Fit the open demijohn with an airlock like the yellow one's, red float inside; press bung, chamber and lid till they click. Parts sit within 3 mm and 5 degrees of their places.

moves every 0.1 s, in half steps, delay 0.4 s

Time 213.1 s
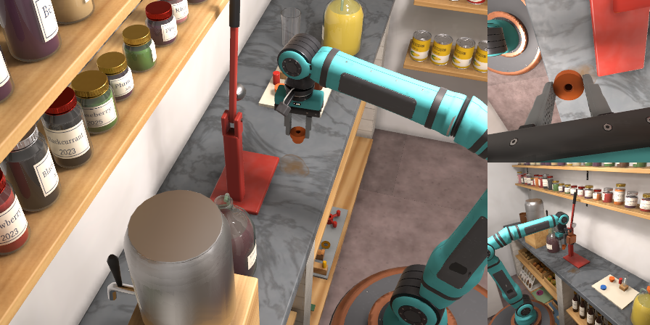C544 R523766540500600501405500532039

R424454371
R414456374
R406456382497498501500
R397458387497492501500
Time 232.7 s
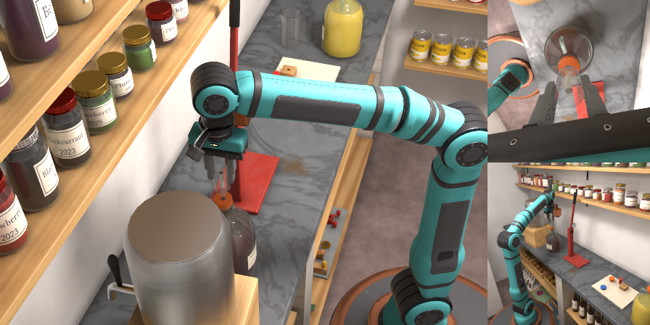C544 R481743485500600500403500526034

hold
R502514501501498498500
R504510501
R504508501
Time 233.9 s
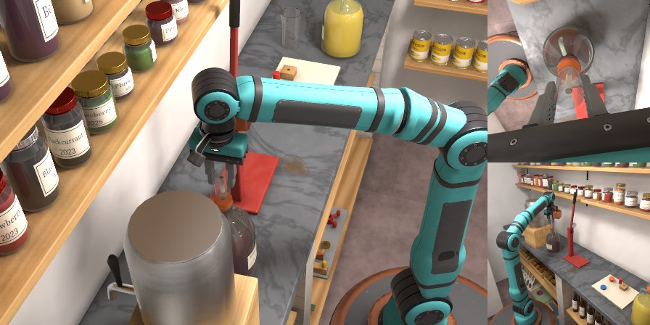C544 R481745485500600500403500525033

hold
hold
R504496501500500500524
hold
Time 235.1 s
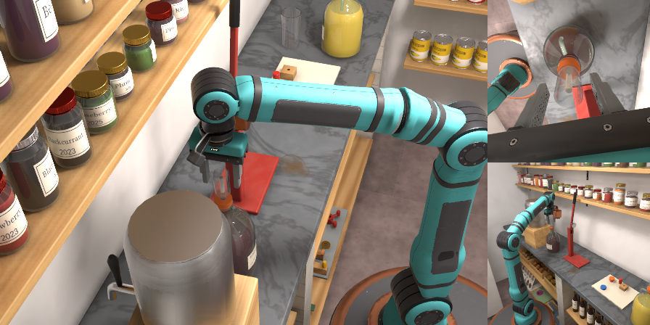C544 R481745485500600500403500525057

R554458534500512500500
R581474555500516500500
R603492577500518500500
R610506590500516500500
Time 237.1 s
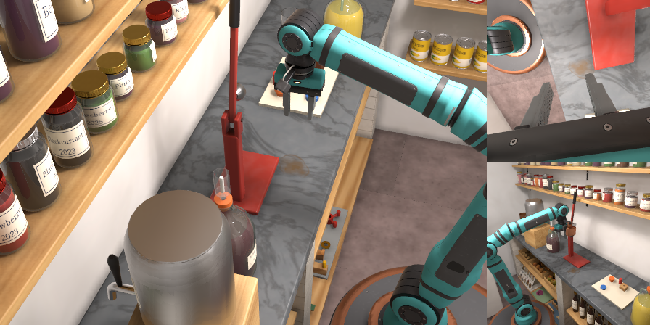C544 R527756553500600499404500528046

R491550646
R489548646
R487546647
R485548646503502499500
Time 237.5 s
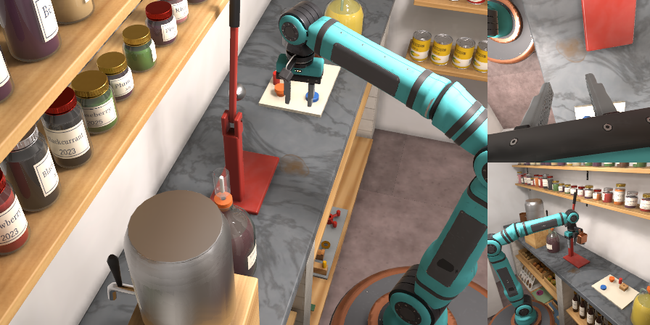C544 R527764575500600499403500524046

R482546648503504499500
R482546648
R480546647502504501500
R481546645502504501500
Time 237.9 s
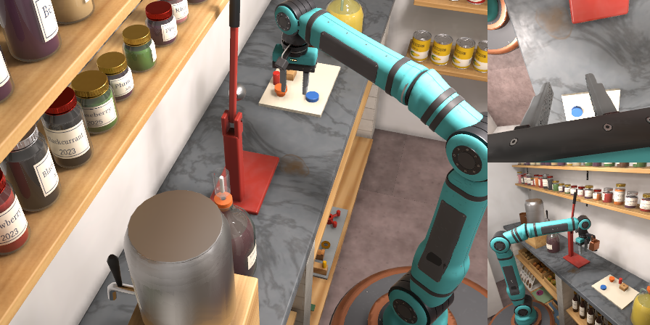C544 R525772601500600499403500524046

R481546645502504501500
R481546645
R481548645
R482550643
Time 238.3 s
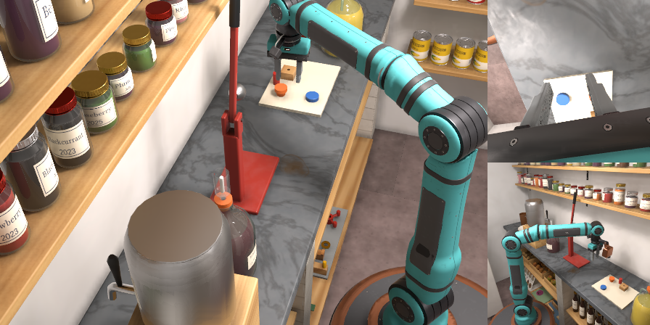C544 R522779623500600499404500527046

R483554637
R484558629502498501500
R488558603502496501500
R491554575
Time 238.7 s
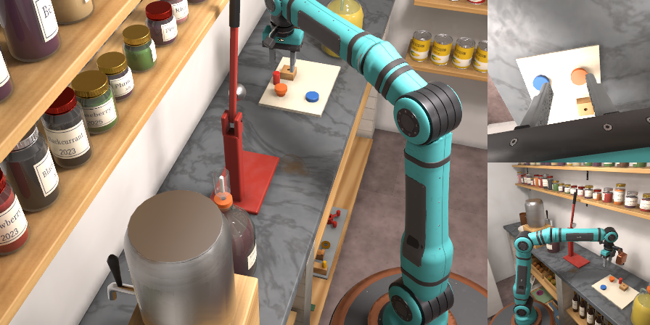C544 R519786643500600500404500528046

R495536542
R498520520
R500506506
hold
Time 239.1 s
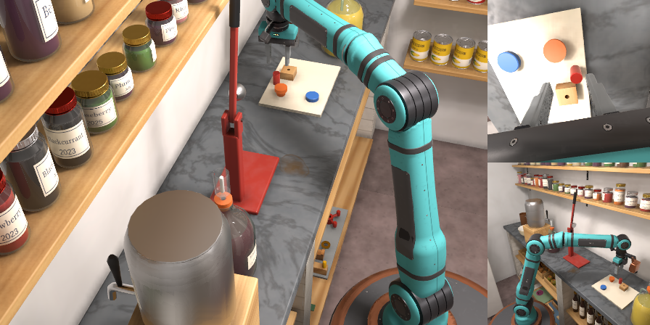C544 R517796662500600500403500526046

hold
hold
hold
hold
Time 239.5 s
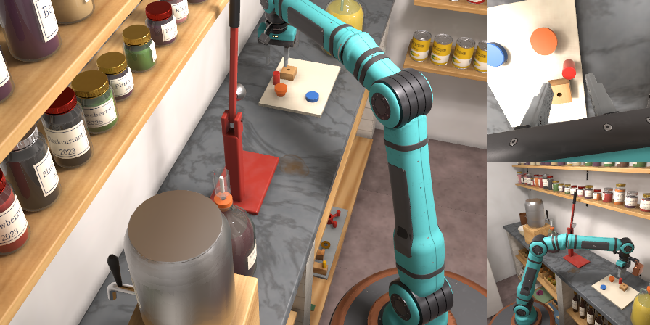C544 R516798664500600500403500526046

R499496496
hold
R500496494
hold
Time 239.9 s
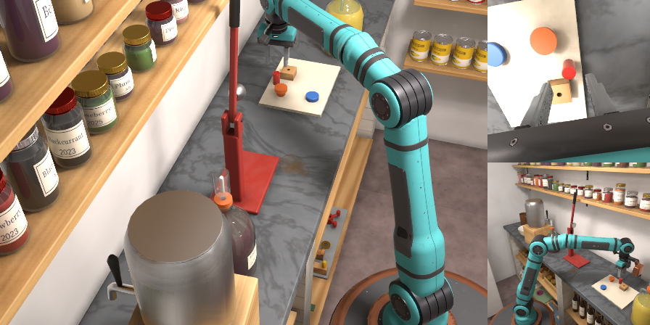C544 R516798664500600500403500526046

hold
hold
R499518497
R499540497
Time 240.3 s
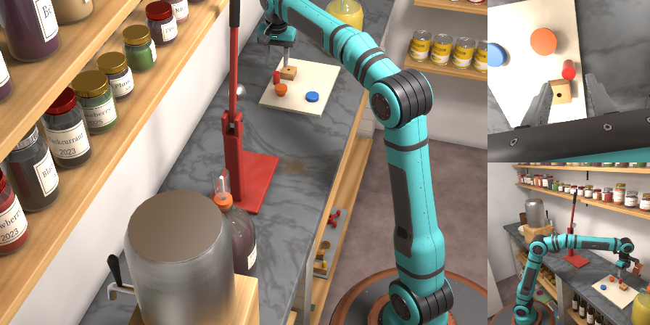C544 R516798663500600500403500526046

R499554497
R499552497499498497500
R501536496
hold
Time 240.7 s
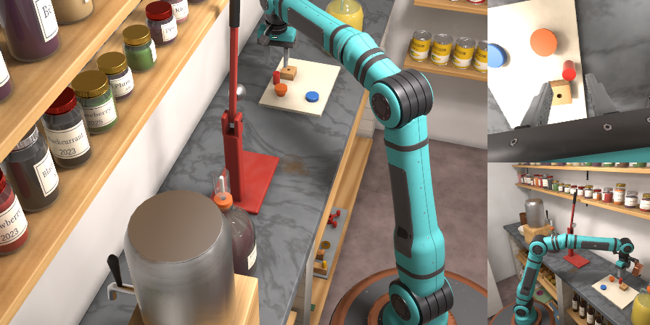C544 R516800663500600500403500526046

R501506496500500500500
R501500498500500500460
R501498498500500500460
R501498498500500500460
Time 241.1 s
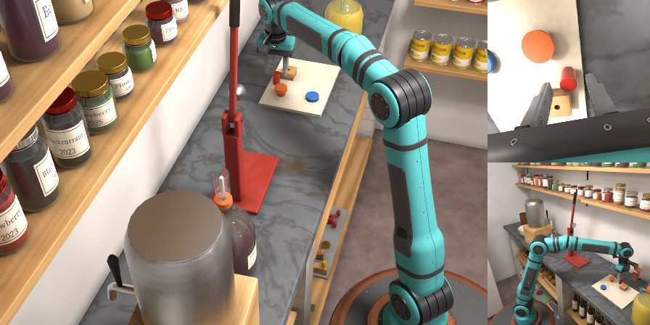C544 R516807663501600500403501525046

R501496498502500501477
hold
hold
hold
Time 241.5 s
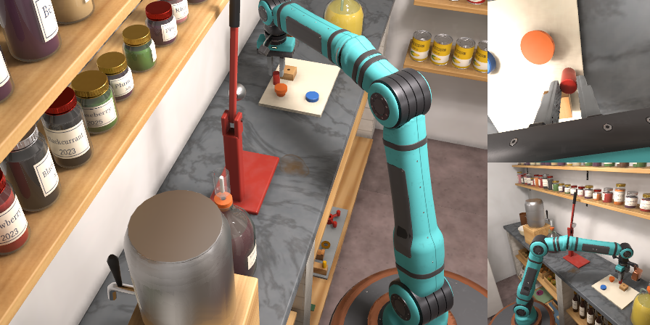C544 R516808663501600499403501525022

R502470494
R502442488500502500500
R503410463
R508394435500504500500
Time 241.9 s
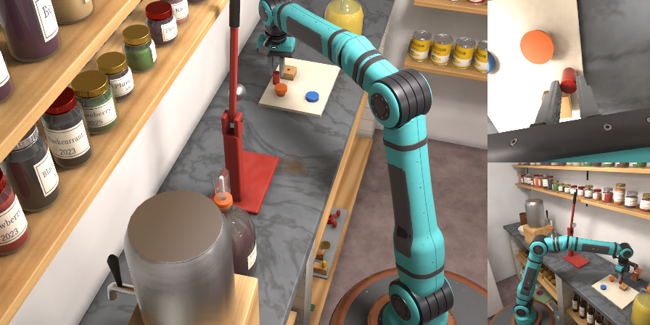C544 R516807663500600500403500525022

R511392405
R514400383
R517414369
R519424361
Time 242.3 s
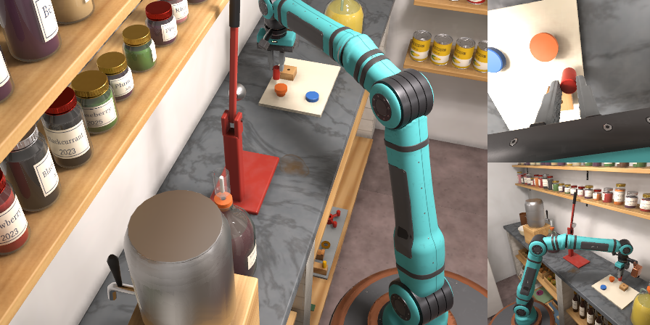C544 R516797660500600500403500526022

R518432357
R520436353498498499500
R522440352
R522442352498496499500
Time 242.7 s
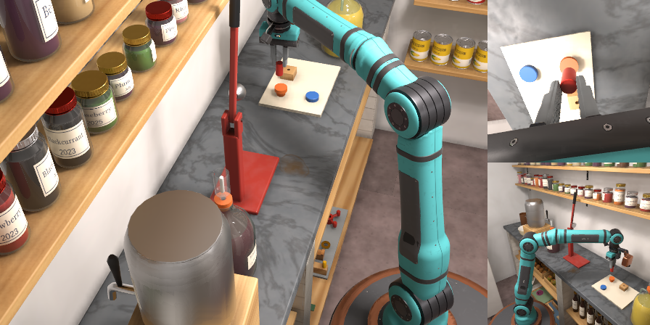C544 R519783641500600501404500527022

R523446350
R521446349500496500500
R521448349499496502500
R521448349
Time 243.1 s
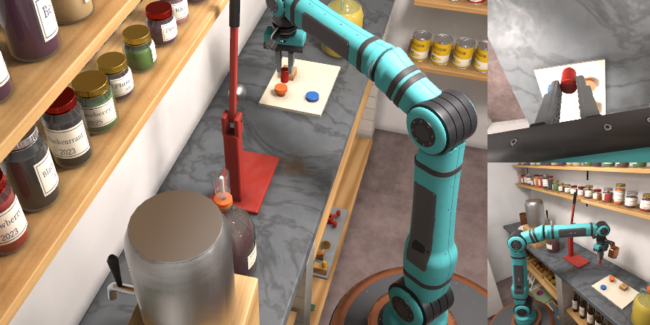C544 R522773616501600500403501526022

R518446351
R516446350
R512444351498502499500
R510444350498504499500
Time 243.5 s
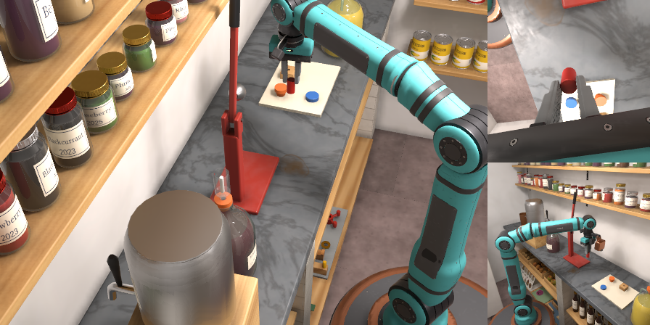C544 R525766596500600501403500524022

R504442350498506499500
R498442350498508499500
R491440352498508499500
R482442353497510501500
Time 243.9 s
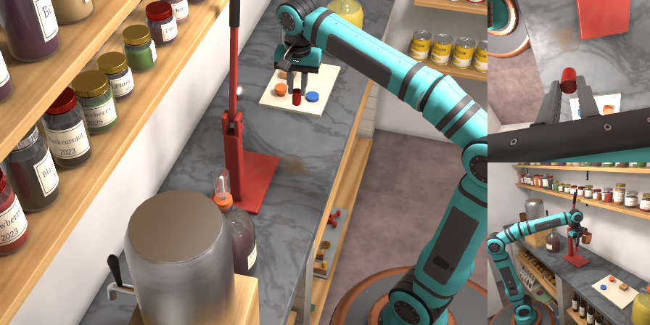C544 R527758573500600501403500525022

R475440354497510501500
R467442355497512501500
R455442358497510501500
R446444361498510499500
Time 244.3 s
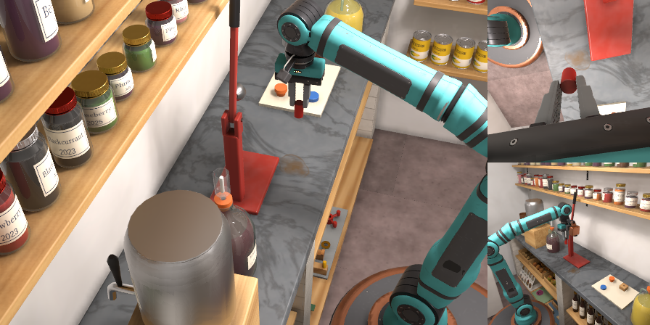C544 R526749550501600501404501529022

R436444366
R427446367498506499500
R417448373
R410452375497500501500
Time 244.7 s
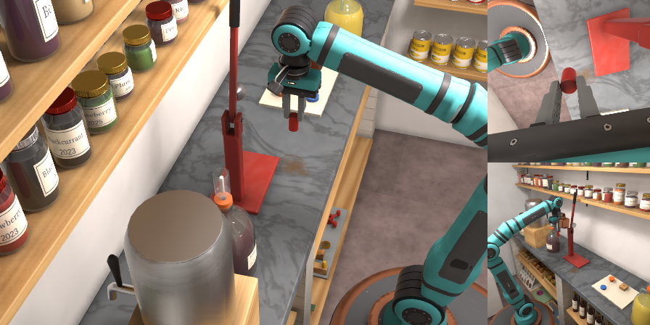C544 R520740528500600501406500535022

R401456382497496501500
R394462386497492501500
R387468393497488501500
R387474401497484501500
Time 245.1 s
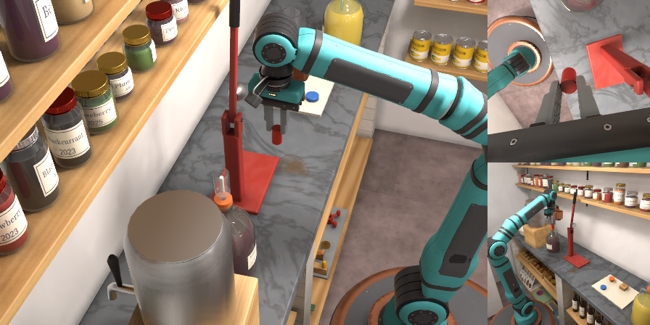C544 R508732509501600501407500537022

R400488420497484501500
R422498442498486499500
R450504465498490499500
hold
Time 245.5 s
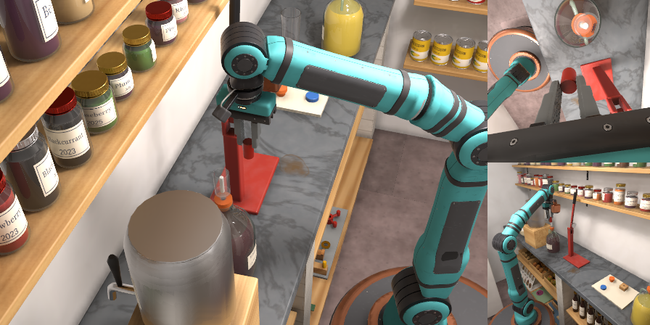C544 R491727492501600501405500532022

hold
hold
hold
hold
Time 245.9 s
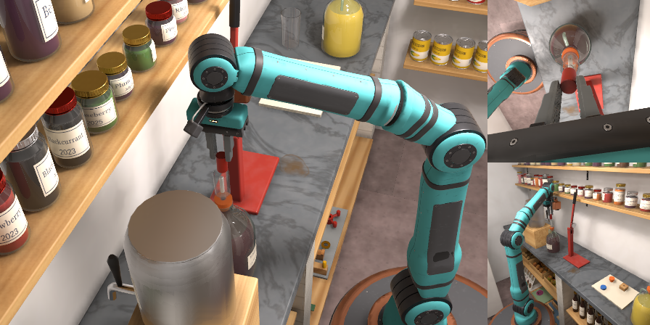C544 R481727485501600500403501526022

hold
R504498501
R505498504
hold
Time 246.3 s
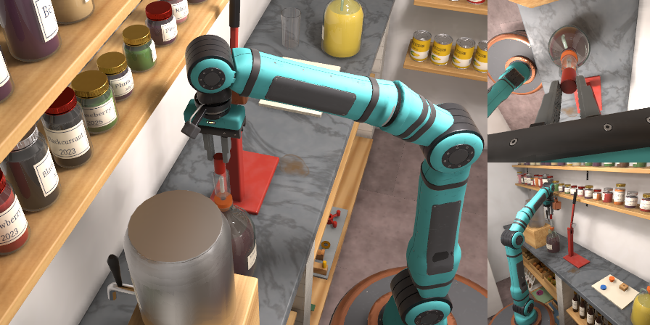C544 R481727484501600500403501525022

hold
hold
hold
R504506501
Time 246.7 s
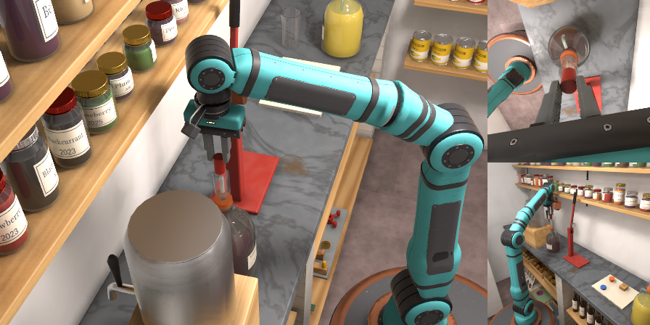C544 R481727485501600500403501525022

R504518501501500503500
R504532501
R504540499
R506546500
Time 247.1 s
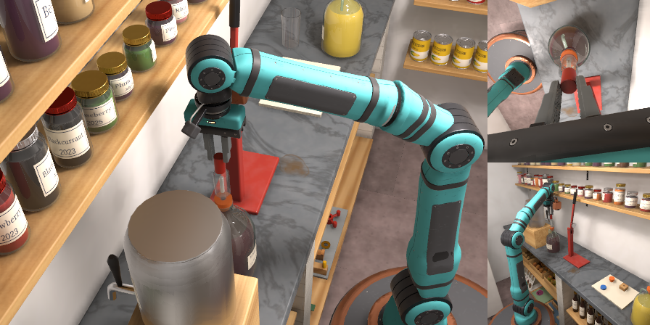C544 R481728485501600500403501525022

R504544501
R504532501
R502518501499500502525
hold
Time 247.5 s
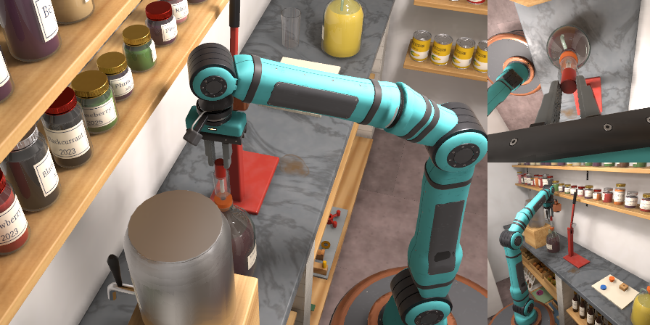C544 R481733485500600500403500525022

R504500501
hold
hold
hold
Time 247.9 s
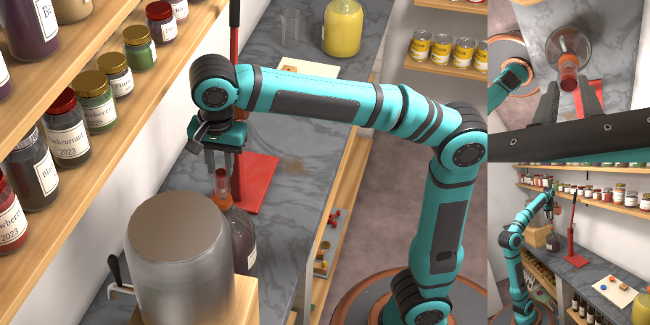C544 R481738485500600500403500525047

R514480509500504500519
R527468519500510500500
R556464541500516500500
R582474564500522500500
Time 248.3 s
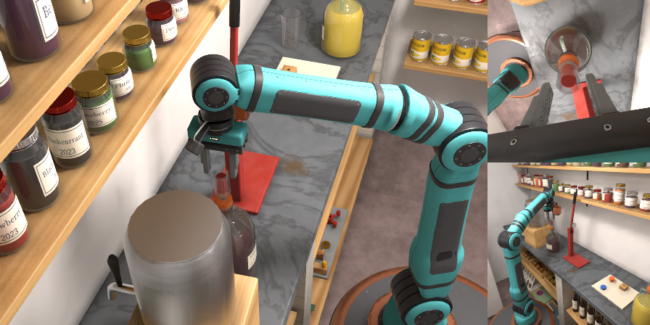C544 R481738485499600500403499525047

R599490584500524500500
R606506595500522500500
R604522601500518500500
R601532606500514500500
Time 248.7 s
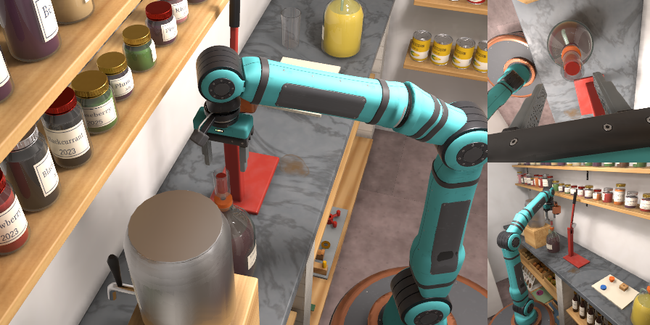C544 R489734491499600500406500534066

R596540608
R588546612
R583552615503500499500
R576556617503498499500
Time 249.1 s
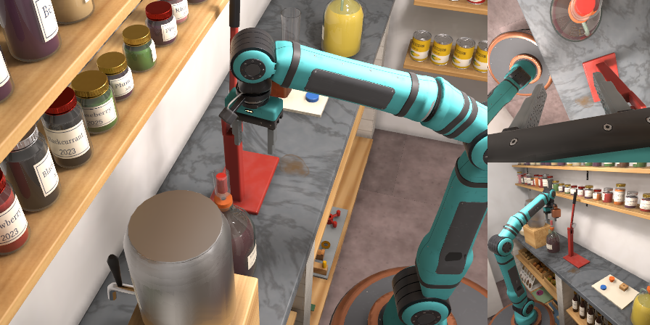C544 R503736505499600499409500542066

R571558619503494499500
R565560619503492499500
R557562623504490499500
R552564626504488499500
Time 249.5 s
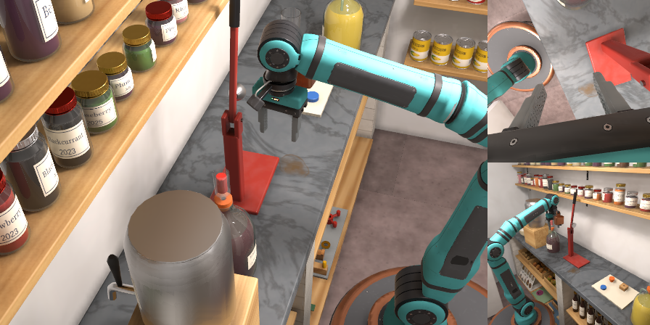C544 R517745525499600499410500543066

R547564628504488499500
R543566629503488499500
R538564632502490501500
R533564632502492501500
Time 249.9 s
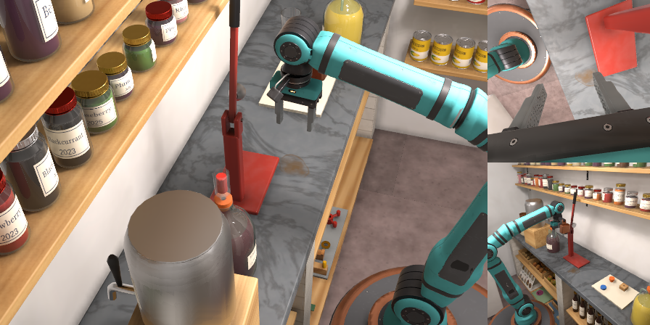C544 R526755543499600499407500538066

R531562634502492501500
R528560635503494499500
R526558636
R525558638
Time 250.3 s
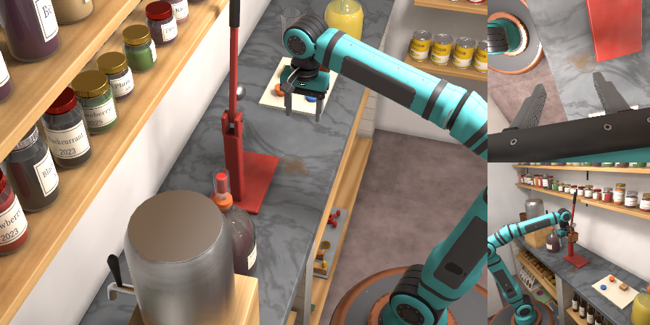C544 R530764561499600499406500533066

R523556638
R523556638
R523556640
R523556640
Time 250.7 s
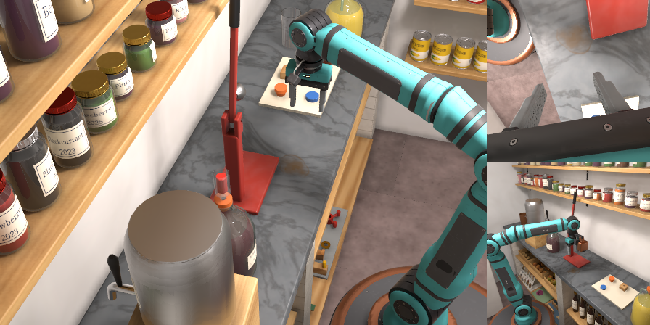C544 R534773582499600499405500531066

R523556640502498501500
R523556640
R521558637503496499500
R522562635503496499500
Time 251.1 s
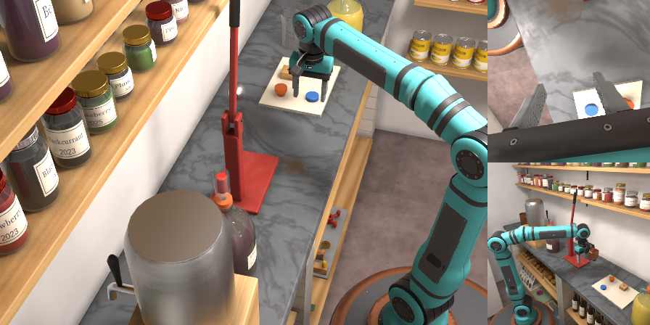C544 R538783606499600499405500531066

R521568631503494499500
R520572622502494501500
R515570597502494501500
R510564568502494501500
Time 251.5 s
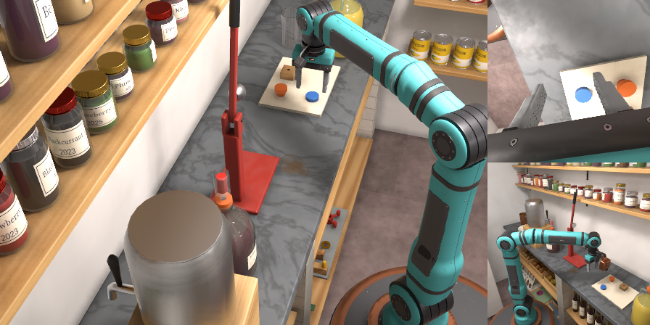C544 R541791624499600499405500530066

R507544538
hold
hold
hold
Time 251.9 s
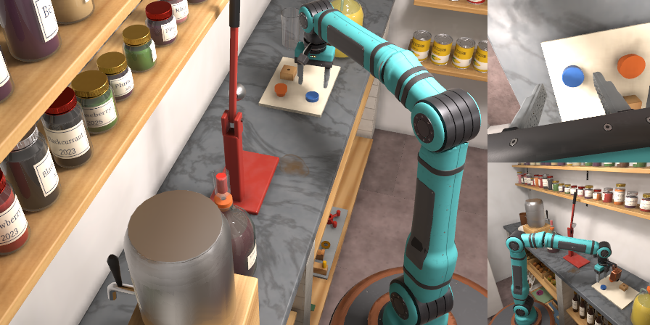C544 R543802641499600500404499527066

hold
hold
hold
hold
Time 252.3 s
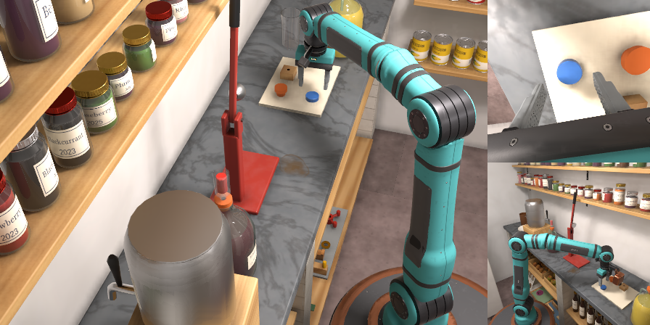C544 R544805643499600500403499526066

R499498496
R497496495
hold
hold
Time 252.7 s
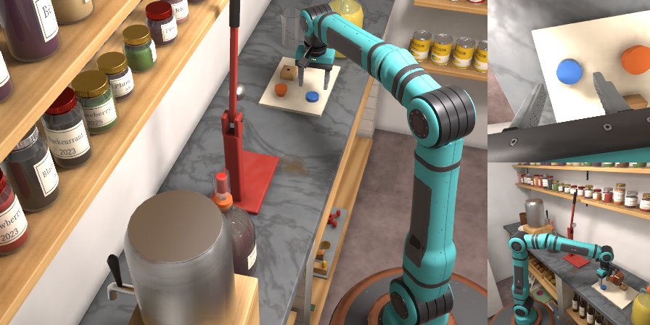C544 R544805643499600500403499526066

hold
R499522497
R499544497499500497500
R499560497
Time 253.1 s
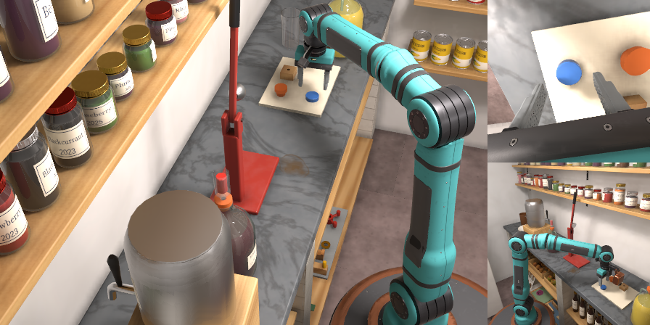C544 R543805643499600500403499526066

R499558497
R501540496
R501520496
hold
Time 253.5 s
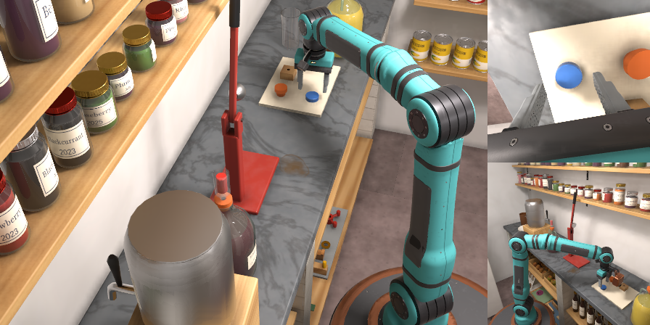C544 R543810643500600500403500526066

R501500496500500500460
R501498498500500500460
R501498498500500500460
R501498498500500500490
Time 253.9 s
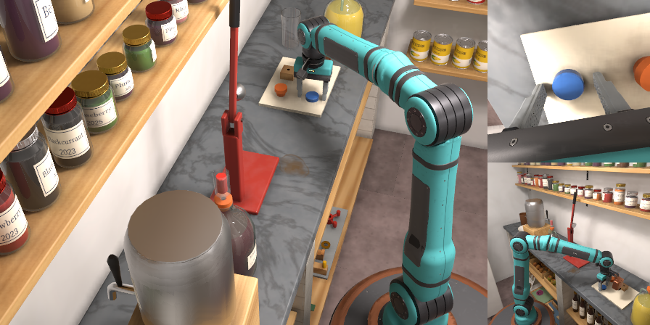C544 R543815643500600500403500526066

R501498496500500500490
R501498496502500501490
hold
hold
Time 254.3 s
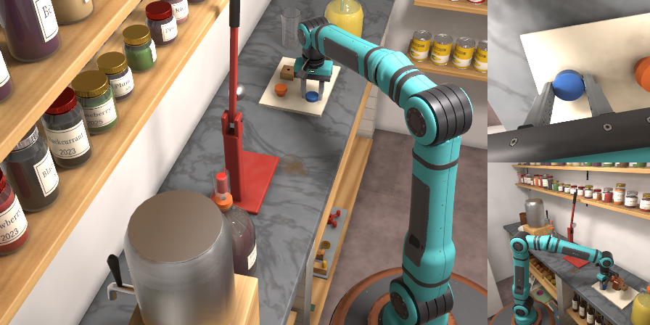C544 R543816643500600499403500526041

R501498498500500500500
hold
hold
hold
